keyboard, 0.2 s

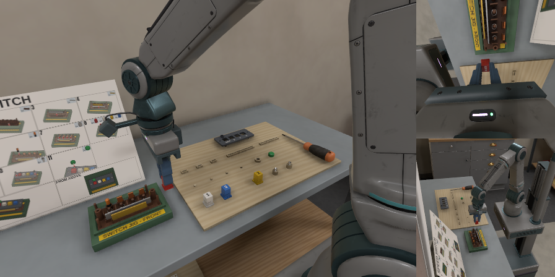R -109 317 393, 1 100 0, -48 1 88, 17. Camera 1270, -2 49 87, 100 4 0

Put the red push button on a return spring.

> a41 r1 s12 x17
